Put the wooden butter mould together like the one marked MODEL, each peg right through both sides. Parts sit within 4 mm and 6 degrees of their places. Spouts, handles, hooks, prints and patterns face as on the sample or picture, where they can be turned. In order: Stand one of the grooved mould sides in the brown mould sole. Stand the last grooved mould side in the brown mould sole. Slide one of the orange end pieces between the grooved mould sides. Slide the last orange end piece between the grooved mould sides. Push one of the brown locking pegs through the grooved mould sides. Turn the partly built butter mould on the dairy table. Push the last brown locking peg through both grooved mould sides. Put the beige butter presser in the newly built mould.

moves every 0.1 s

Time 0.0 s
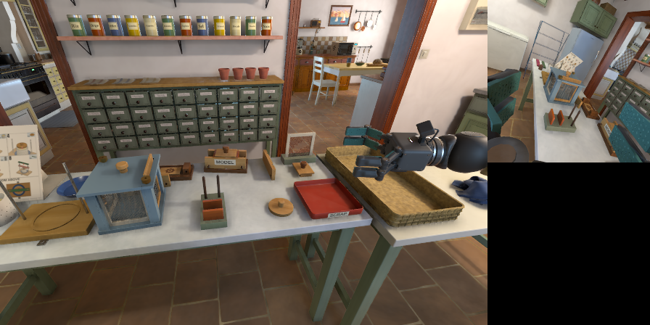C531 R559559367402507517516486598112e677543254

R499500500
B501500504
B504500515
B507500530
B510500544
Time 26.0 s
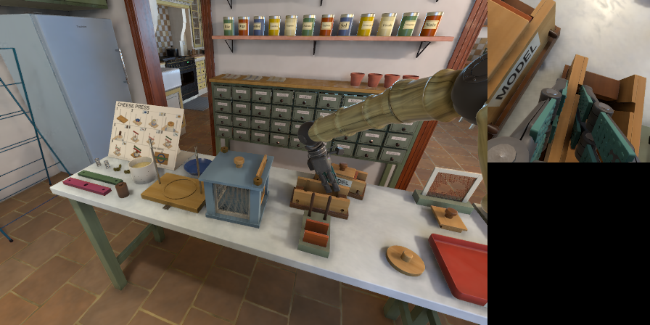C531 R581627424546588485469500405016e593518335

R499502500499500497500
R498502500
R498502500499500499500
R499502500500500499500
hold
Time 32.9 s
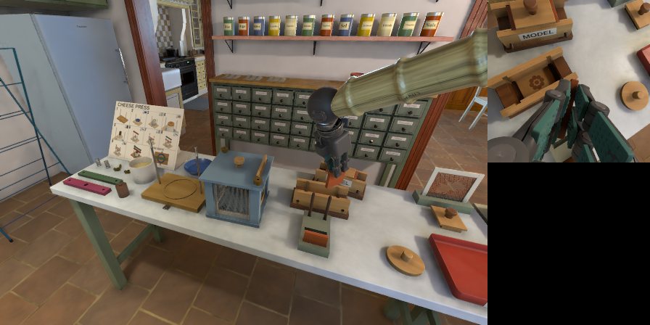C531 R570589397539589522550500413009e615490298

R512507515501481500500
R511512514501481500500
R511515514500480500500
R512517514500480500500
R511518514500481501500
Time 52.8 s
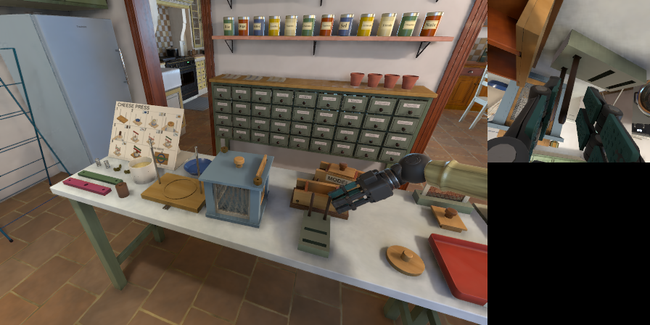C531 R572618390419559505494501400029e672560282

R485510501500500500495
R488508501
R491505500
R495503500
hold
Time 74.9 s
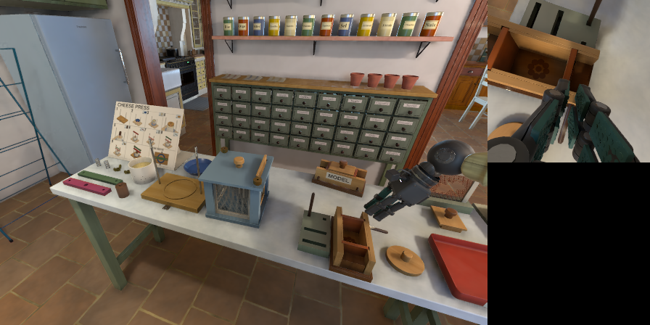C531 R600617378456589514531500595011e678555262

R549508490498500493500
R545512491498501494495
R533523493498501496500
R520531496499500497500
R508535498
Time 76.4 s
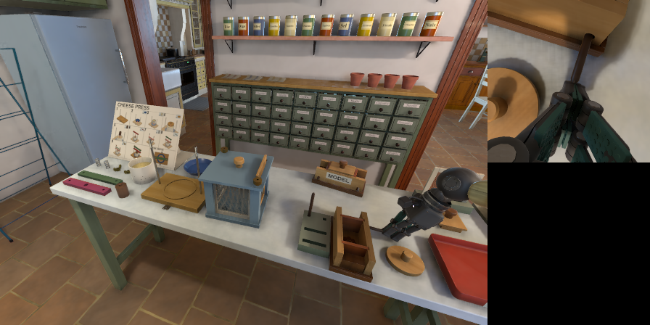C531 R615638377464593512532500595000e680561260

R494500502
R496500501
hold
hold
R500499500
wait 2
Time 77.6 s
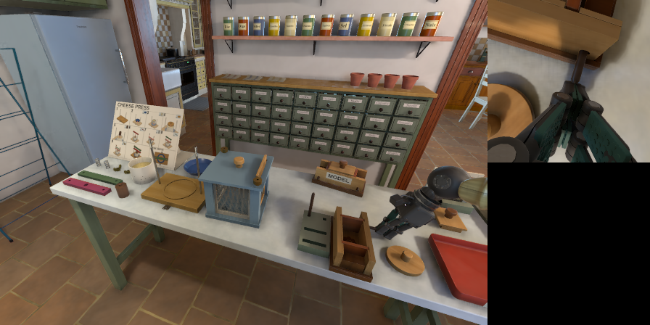C531 R610638378464593512532500595000e678559263

R491499503
R491499503e498501507
R491500503
R493500502
R494499502
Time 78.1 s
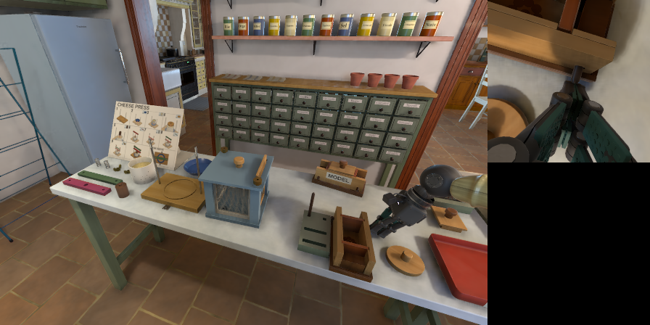C531 R607638380464593512532500595000e677558266

R496499501
hold
hold
hold
R504498498
R508495496
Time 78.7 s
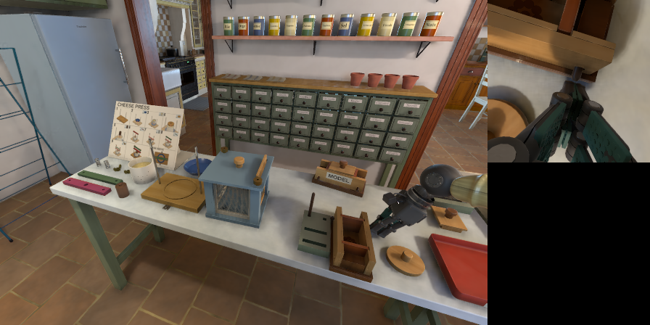C531 R607637379464593512532500595000e678558266

R512487495
R513478495500499499520
R505470496498496496500
R493467499497493492532
R482472503497491488500
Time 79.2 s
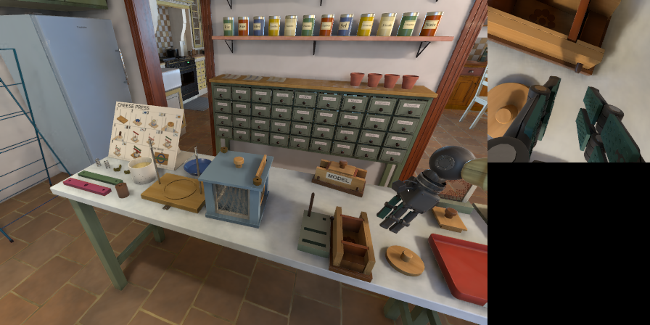C531 R609623378471595508525500597032e677555264

R476478504497489486500
R475483503497488486500
R475486503498488486500
R476488504498489486500
R475488504499489486500
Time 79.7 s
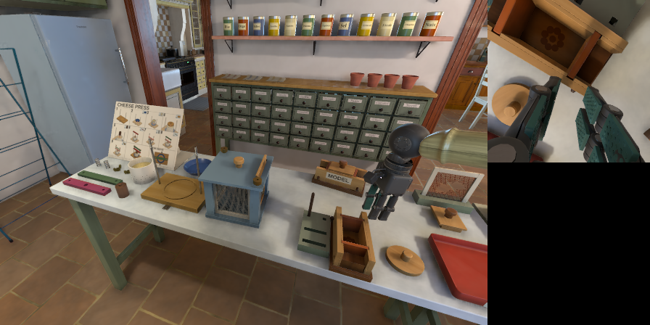C531 R597616379494600501505499600032e666539280

R475489504500488486500
R476489503500488486500
R476489504501489487500
R476489505502489487500
R476489504502488486500
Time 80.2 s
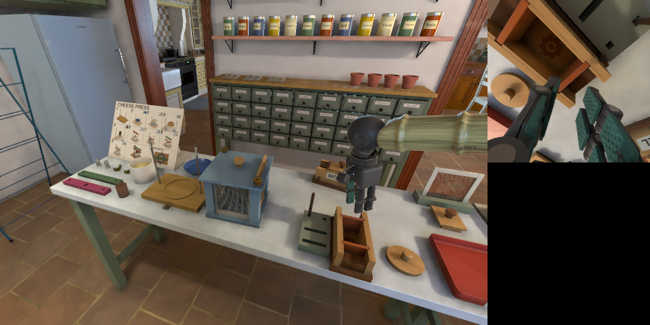C531 R583609382522597505481499598032e652525293

R476489504502488486500
R475489504503489487500
R475489504504489487500
R476489504505488487500e473482515
R476489505506488487500
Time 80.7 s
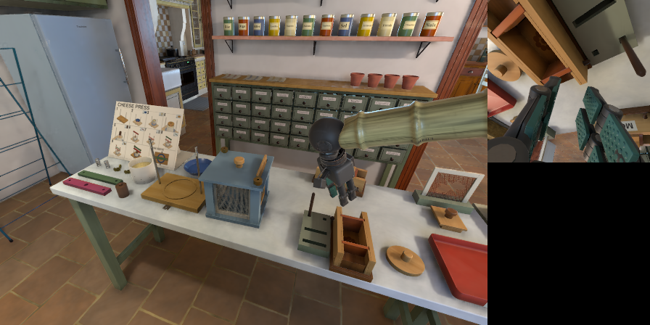C531 R571604384542589518462499592032e636513303

R476492504506489488500
R475495504506489488500
R475502505507488488500
R476509505508488488500
R476517504508489489500
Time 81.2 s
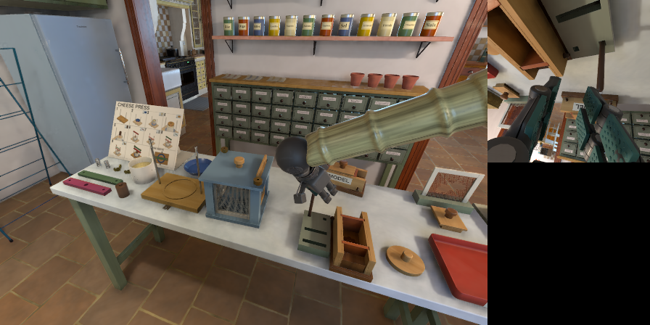C531 R556605386555572542441499580032e619505312

R476521504508489490500
R479522504507490491500e472505523
R483519503506492493500
R489514502504495496500
R493508501502497497500
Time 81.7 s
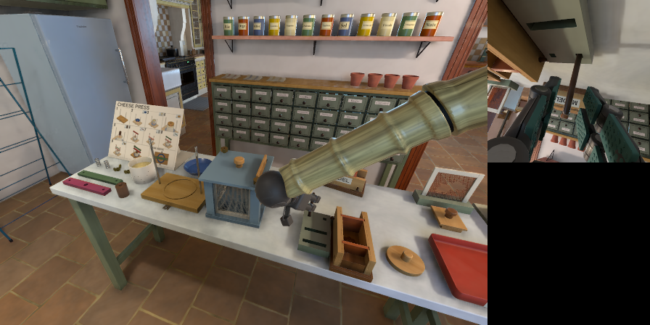C531 R547614388557559557430499571032e604506322

R497504500
hold
hold
hold
R501501502500499500500
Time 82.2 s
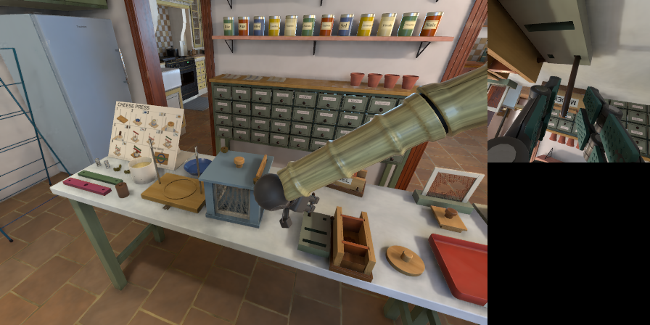C531 R547615388557559558429500570032e603507323

R504504504
R508508507
R510510510500500501494
R510511511
R510510510501500500494
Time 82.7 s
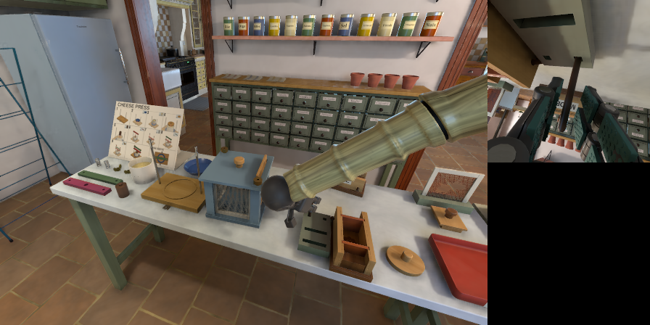C531 R551620393556559558429499570024e605510324

R508508508501499500500
R505505505
R503502502
hold
R499500500
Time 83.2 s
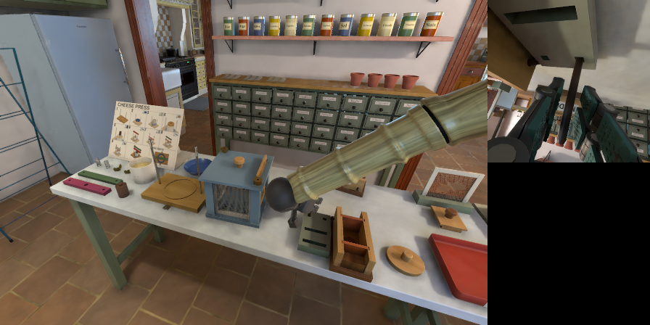C531 R553622395556559559428499569024e607511325

R499500500500500500476
hold
hold
hold
hold
hold
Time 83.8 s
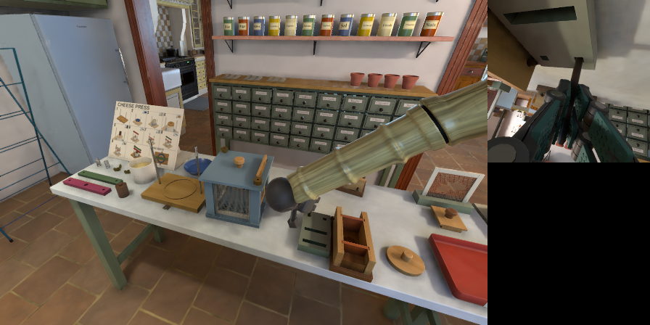C531 R553622395556559559428499569009e606511325

R500495500
R500489500
R500481499499501501500
R502476497498502501500e510490487
R506478492496504504500e517492483
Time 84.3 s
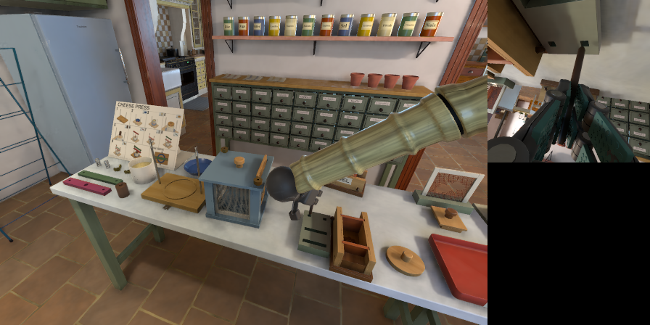C531 R554614394556561556430499571009e609508321

R511482487494507508500
R514483483492509510500
R515481482491510511500
R516481481491511512500
R516483481491511513500
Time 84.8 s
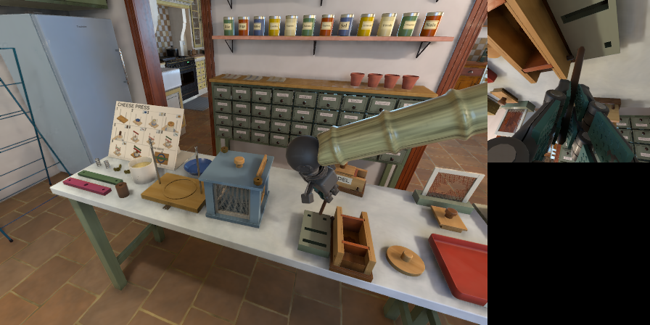C531 R562604384549579536443498582009e624506308

R516486481492511513500
R516489481492511513500
R516492481492511513500
R516495481493511513500
R516500481494511513500
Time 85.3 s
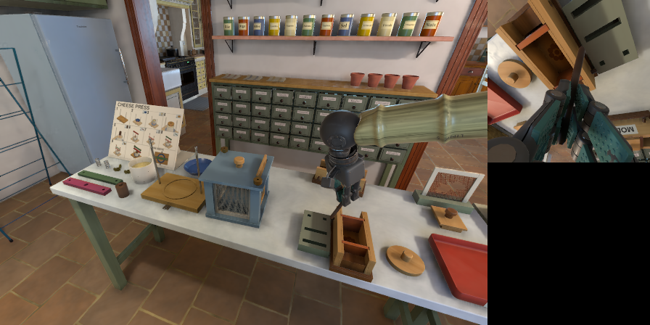C531 R571599374533593516462498592009e641511295

R515504481495511514500
R515507482495511514500
R515509482495510514500
R515510481496510515500e533531473
R515509481497511515500
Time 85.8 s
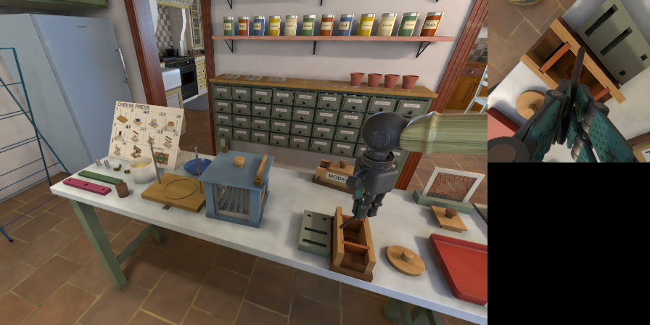C531 R580604364508600503481498598009e659524281

R516509481498511515500
R515509482498511515500
R514509482499510515500
R514509482499510514500
R515509482500511514500
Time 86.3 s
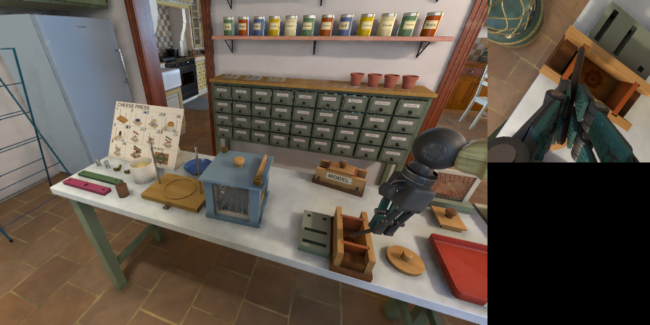C531 R589609354480598502502499600009e674542262

R515509482501511515500
R514508482501510515500
R515508482502510515500
R515508483503510514500
R514508483503510514500
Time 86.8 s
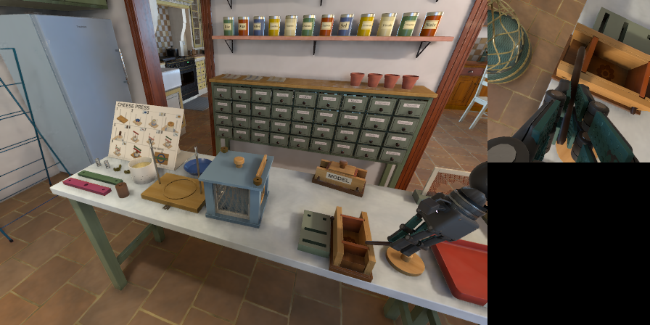C531 R597613345455588512522498598009e684568237

R512507485502509512500
R509506488502507509500
R506504492501504506500
R503502495501502504500
hold
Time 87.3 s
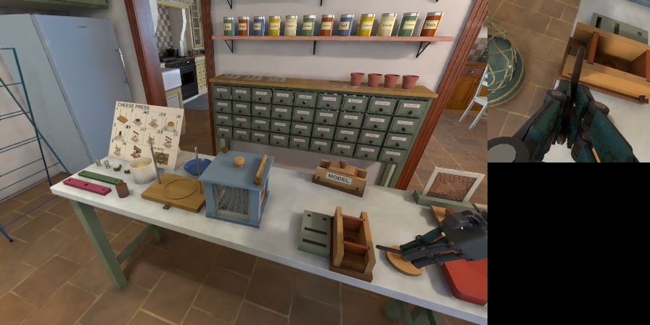C531 R602616340444581519531499595009e685585221

R500500500
hold
hold
R502503499500501500500
R506508498
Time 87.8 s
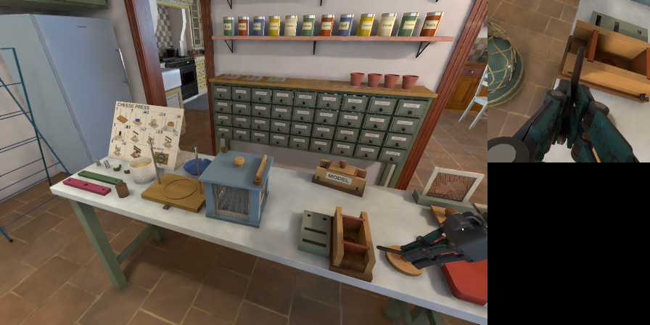C531 R603617339445581519532499595009e685586221

R509516496
R510523496501500499500
R507528497
R502529499
R499527500
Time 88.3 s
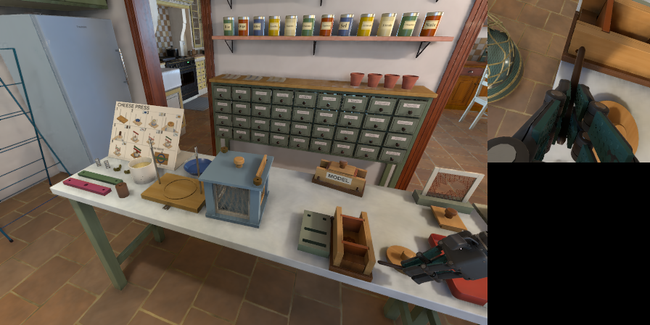C531 R606631338445581520532498595009e685591216

R498523500
R497514501
R495506502
R493501502
R493499502
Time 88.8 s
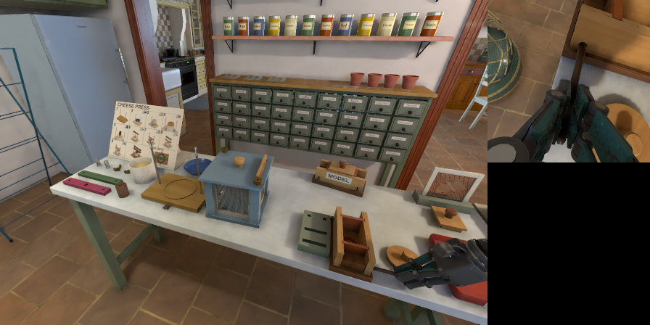C531 R604636339445581520532498595009e685590217

R493499502
R493500502
R494500502
R496500501
hold
R498500500
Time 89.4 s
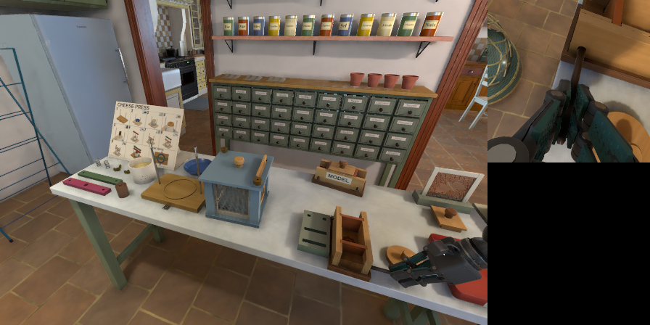C531 R601636340445581520532498595009e685588220

hold
hold
R499499500500501500500
R499499499
R499499498500501500500
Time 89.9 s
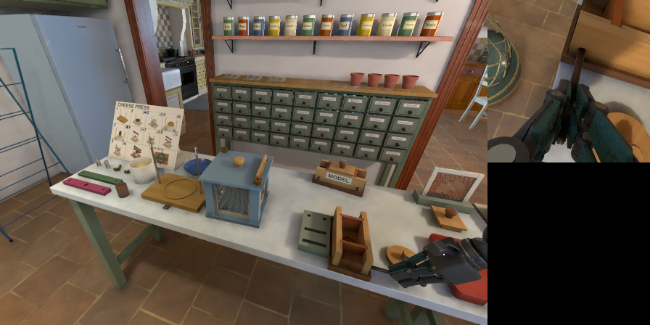C531 R601636340445581521533498594009e685588219

R498498499
R497498500500501499500
R496499501
hold
hold
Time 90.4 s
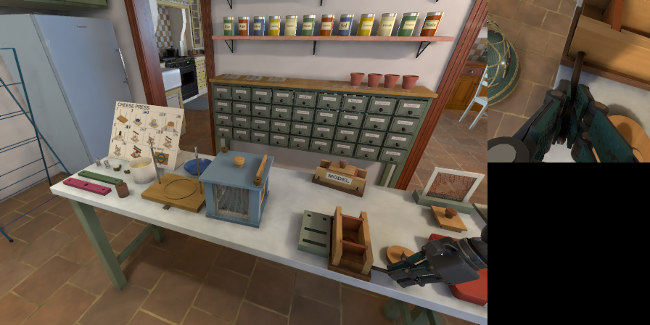C531 R600636340446581521534498594009e685588220

R500500500
hold
hold
R498500501
R497500502
R495499502
